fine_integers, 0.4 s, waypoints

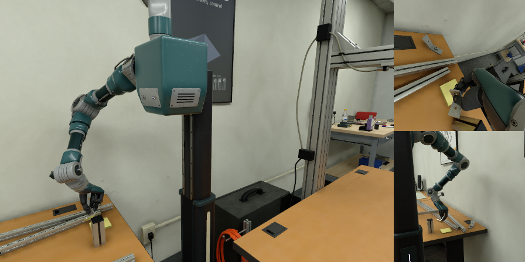R 253 -285 93, 5 6 -100, -84 -54 -8, 0, tips 15 36 124, 24 51 125, 7 50 125, -10 43 56, -22 42 51. Camera 397 642 591, -60 -78 -18, -80 60 1
25289,-28538,9348,-26920,14633,-259,0,1542,3609,12387,2418,5084,12504,661,5020,12524,-1013,4252,5562,-2211,4222,5087

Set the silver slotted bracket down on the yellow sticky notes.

22848,-29425,9592,-29408,12971,-6359,0,1637,4728,11987,2231,4612,12312,588,4435,12235,-1024,4276,5534,-2174,4221,5084
